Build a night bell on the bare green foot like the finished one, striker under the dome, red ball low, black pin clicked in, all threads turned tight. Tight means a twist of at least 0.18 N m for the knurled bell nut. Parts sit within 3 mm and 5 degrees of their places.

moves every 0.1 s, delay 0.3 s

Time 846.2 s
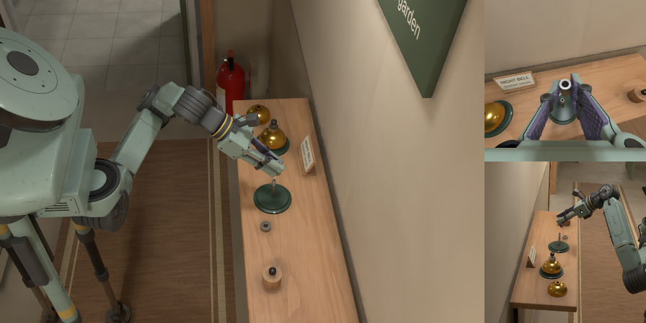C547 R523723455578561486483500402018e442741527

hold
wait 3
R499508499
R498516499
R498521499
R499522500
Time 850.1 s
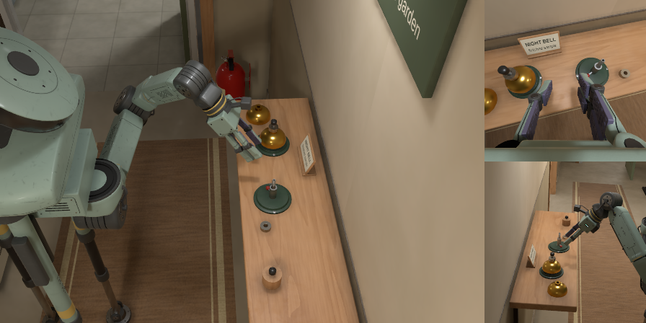C547 R510733482558581490483500401046e424745530

R505498556504499518500e503454487
R509498555504499517500e518462487
R512499554504500517500
R513501551504500516500
R512504544504500514500
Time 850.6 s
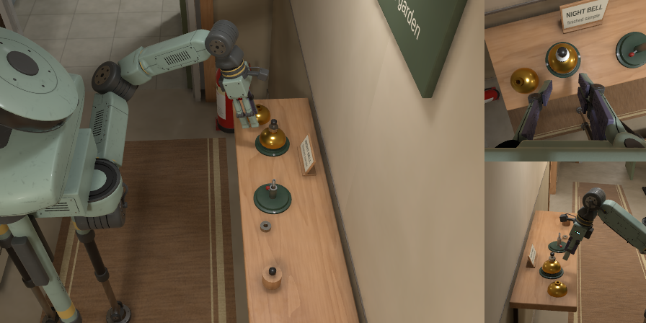C547 R509732511527596495483499401046e414720526

R510507537504500512500
R507511524503500508500
R505512512502500504500
R502509504
hold
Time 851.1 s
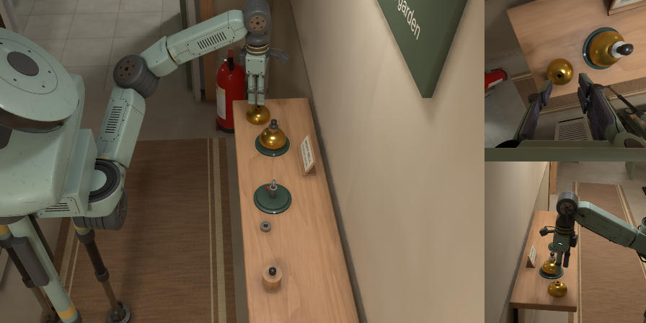C547 R514733534502600499483499401046e432711521

hold
hold
hold
hold
hold
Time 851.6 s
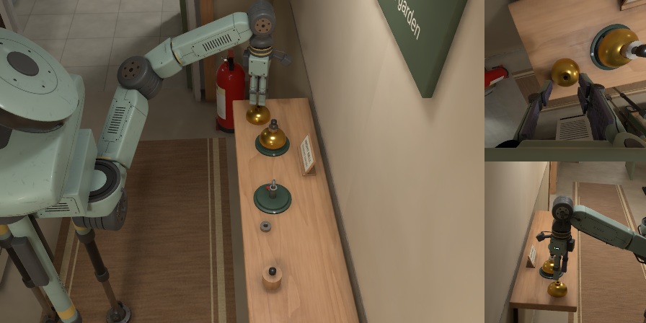C547 R515736536500600500483500401046e434712521

R500507500
R500513500
R500518500
R500519500
R500517500
R500513500
R500507500
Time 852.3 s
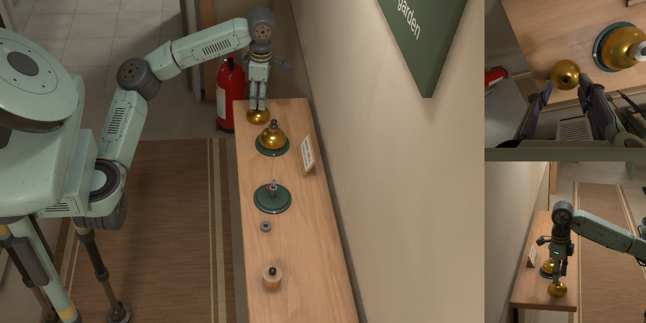C547 R515741536501600500483500401046e433714522

hold
hold
hold
R500500500500500501460
R500500500500500501460
R500500500500500500460
